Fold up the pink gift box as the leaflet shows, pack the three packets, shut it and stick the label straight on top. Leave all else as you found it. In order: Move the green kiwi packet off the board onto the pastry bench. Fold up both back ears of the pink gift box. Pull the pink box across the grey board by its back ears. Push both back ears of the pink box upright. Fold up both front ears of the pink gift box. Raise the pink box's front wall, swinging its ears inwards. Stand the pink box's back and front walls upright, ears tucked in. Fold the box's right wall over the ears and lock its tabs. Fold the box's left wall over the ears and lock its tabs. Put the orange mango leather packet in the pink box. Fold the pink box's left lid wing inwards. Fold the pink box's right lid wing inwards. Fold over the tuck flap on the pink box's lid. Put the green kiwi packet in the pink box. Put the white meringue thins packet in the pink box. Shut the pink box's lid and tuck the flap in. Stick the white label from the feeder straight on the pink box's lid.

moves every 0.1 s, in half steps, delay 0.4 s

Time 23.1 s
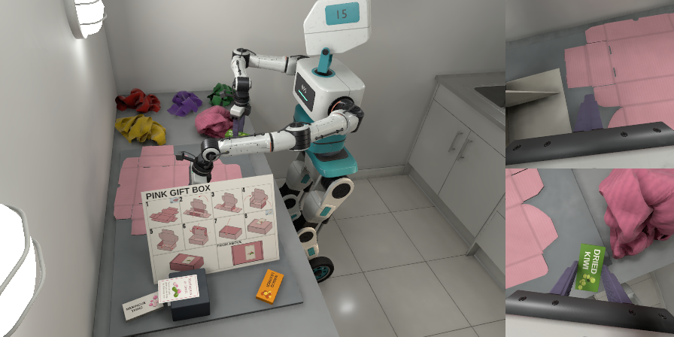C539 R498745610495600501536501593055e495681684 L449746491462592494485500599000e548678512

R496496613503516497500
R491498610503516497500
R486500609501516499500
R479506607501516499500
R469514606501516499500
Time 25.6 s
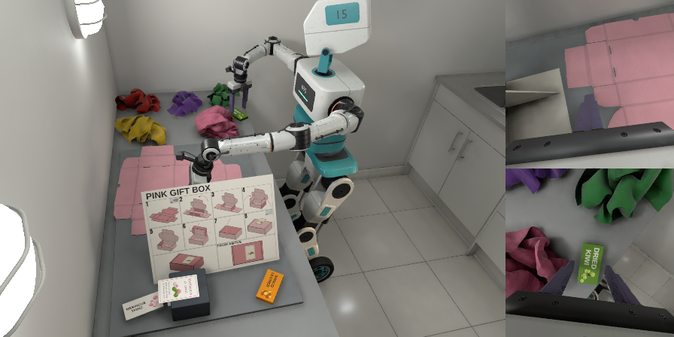C539 R494756687497600503576500566074e537688748 L449746491462592494485500599000e548678512

R496410493500500500460e486478491 Le500500500
R492390483501498501460
R478396457504490504500
R464414429504478507500
R451434408504472510460
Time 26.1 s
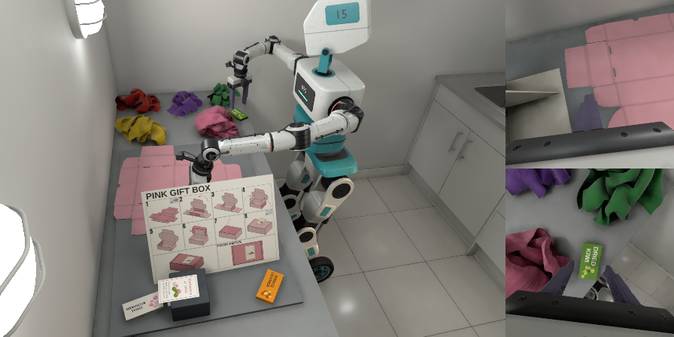C539 R493747687497600503575500566074e537687748 L449746491462592494485500599000e548678512

R447448398504470513466
R444460392504470513500e426464410
R443470391503470511500e441452409
R442488389504470513500e451460410
R437502388503470514500e457476408
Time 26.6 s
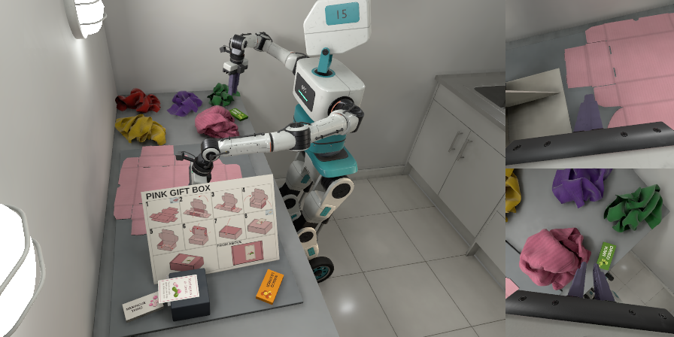C539 R484723670490599505563503577006e520679736 L449746491462592494485500599000e548678512

R435514388501470513500
R436520389501470513500
R436524389503470514500
R436524389503470514500
R434536393503468514500
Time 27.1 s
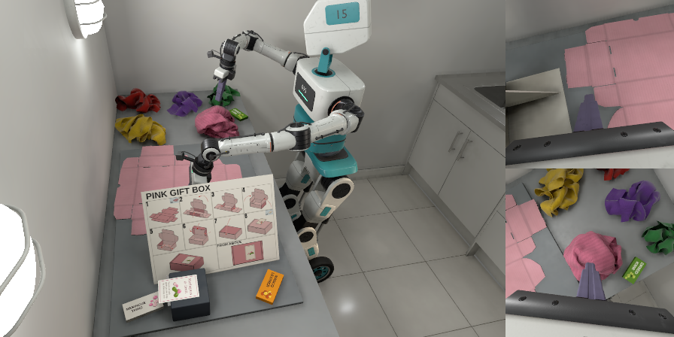C539 R468718639478597505539504592000e504669710 L449746491462592494485500599000e548678512

R432550402503468514500 L500502500
R431570416503468514500 L496512499
R434586430503470514500 L494524497
R435598443501472513500 L493530496
R438600454501476510500 L494530494
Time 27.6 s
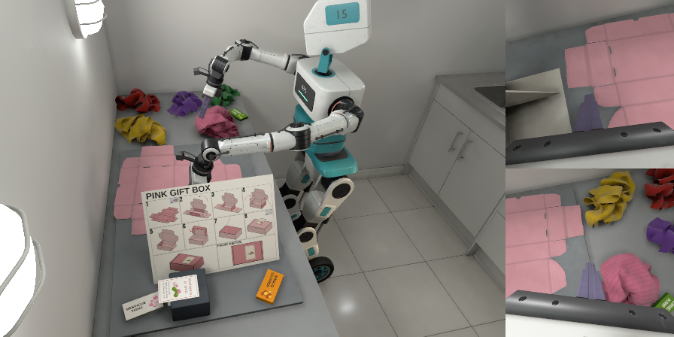C539 R451725609466594500510503599000e497671683 L449746491462592494485500599000e548678512

R451586473500486508500 L494528494
R465566490 L496526496
R482536498 L497516497
R493512501
R499502501 L500498500
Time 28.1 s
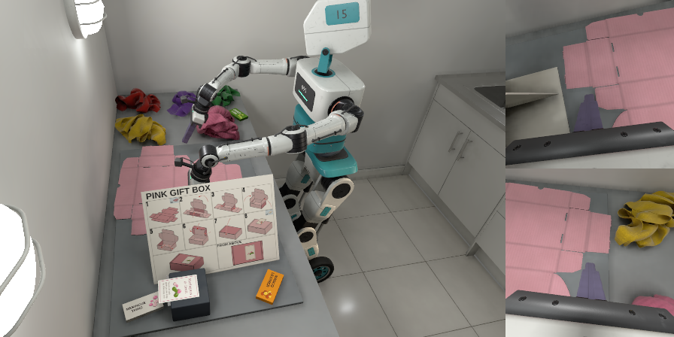C539 R434749593458591494486500599000e496684665 L448753490462592494485500599000e546682514

R500502503500500500500
R500504500 L500502500
R501512499 L499512501
R501522499 L500522503
R500528497 L500526503
